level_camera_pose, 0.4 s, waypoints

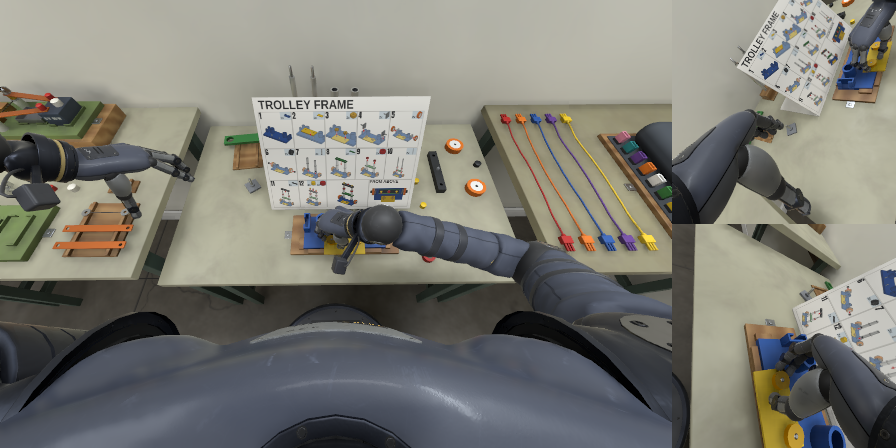R -10 567 241, 0 100 0, -79 0 61, 31, tips 15 24 124, 24 70 126, 6 69 125, -10 40 66, -21 39 59. L -351 388 267, 0 100 0, -64 0 -77, 96, tips 15 12 123, 21 -106 124, 4 -106 125, -13 -107 122, -28 -104 102. Base. Head 0 63. Camera 612, 0 89 45, 100 0 0
R498642310500600500421500561031t500500500i500500500m500500500r500500500l500500500 L412597317500600500436500423096t500500500i500500500m500500500r500500500l500500500 B500500500 E500500

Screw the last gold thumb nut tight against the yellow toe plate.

R497642311501600500400501510031t500503500i500497500m500507501
